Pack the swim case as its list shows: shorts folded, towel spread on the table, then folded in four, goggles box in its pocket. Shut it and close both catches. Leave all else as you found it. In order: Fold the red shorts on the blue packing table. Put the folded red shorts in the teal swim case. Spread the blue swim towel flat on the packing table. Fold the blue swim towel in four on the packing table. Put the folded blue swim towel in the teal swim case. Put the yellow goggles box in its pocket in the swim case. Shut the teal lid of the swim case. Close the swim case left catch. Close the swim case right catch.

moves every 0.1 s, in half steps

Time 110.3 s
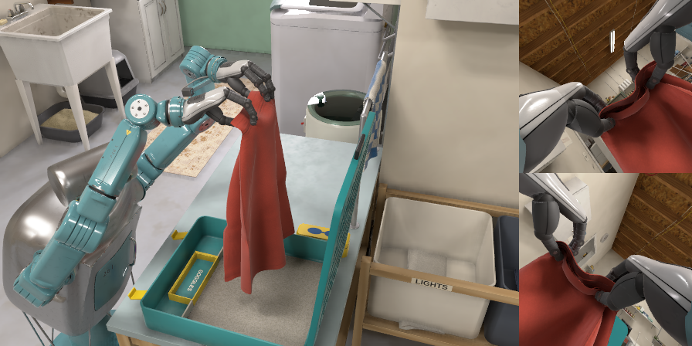C536 R487638484580560493560420500003t518542623i520561625m504559625e395680452 L496638512566560455453580539003t517457623i521439625m505440625e444686586

R528508477500498502500 L529510479
R528512477500500502500 L531512478502498502500
R531514478500500502500 L531514478502498502500
R531516478501500504500 L531516480
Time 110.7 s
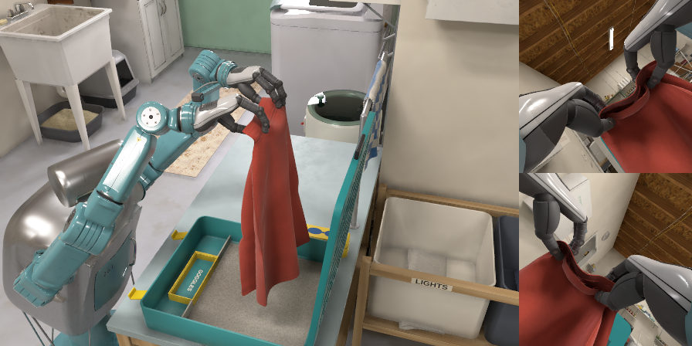C536 R493641480579562494562421500003t518542623i520561625m504559625e398682453 L502641507565562456452578539003t517457623i521439625m505440625e445687581

R531518478 L531520480500500502500
R531522480501500504500 L531522480501500504500
R531526480501500504500 L531526480501500506500
R533532480503500506500 L533532482501500506500
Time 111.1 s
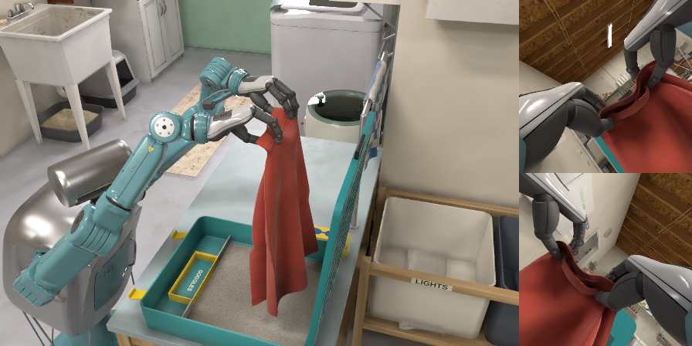C536 R500646475576564495564423500003t518542623i520561625m504559625e401685454 L509646503563565456449576540003t517457623i521439625m505440625e447689576

R533538482503500506500 L533538482503500506500
R528544485501500506500 L530544485503500506500
R520546486501500506500 L520546488501500506500e515514505
R507544495503500508500t499513495i500488496m500495498 L506546497501500508500
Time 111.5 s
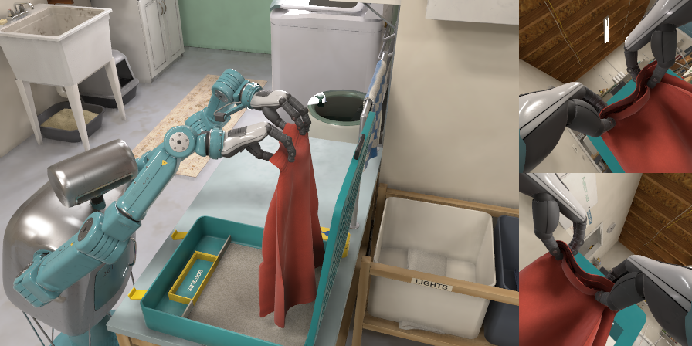C536 R506655472573568496568426499003t518542623i520561625m504559625e405689451 L515655500560568457446573541003t517457623i521439625m505440625e450692575

R491542506504500510500t500516493i500485495m500494497e496508466 L491542506504500510500
R474540517504500511500t500520491i500483494m500493497 L474540517504500511500t500486494i499514495m500506497
R463538521504500511500t501523489i499481492m501492496 L465540522504500511500t500482492i499516494m500507497
R461536523504500511500t501526487i499479491m501491496 L462536525504500511500t501479490i499518493m500508496
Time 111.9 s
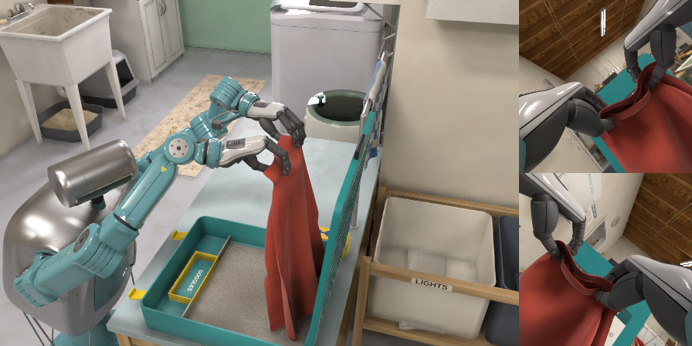C536 R501664475568573498573432496002t518542623i521559625m504558625e403691444 L510664502555573459440568542003t517457623i521439625m504441625e452696582

R461532523504500513500t502529484i498477490m501490495 L461532523506500513500t502476488i499520492m500509496
R460528525505500515500 L459528523506500513500t502473485i498522490m500510495
R460524525504500513500t500530484m500490495 L460526527504500513500t502471484i498523489
R460524527504498513500 L460524527505500515500
